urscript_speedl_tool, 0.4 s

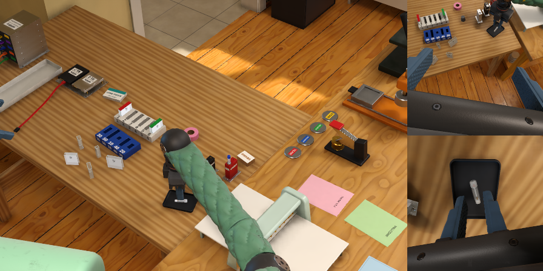R -148 1544 1411, 0 100 0, -8 0 -100, 23. L -575 1135 1315, 67 64 39, 38 15 -91, 110. Camera 1571, -3 68 73, 100 5 0

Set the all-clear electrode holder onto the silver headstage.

speedl(in_tool([-0.004, 0.002, 0.044, -0.01, 0.00, 0.00]), a=5) # right
rq_move(201) # right
speedl(in_tool([0.000, 0.000, 0.000, 0.00, 0.00, 0.00]), a=5) # left
rq_move(0) # left
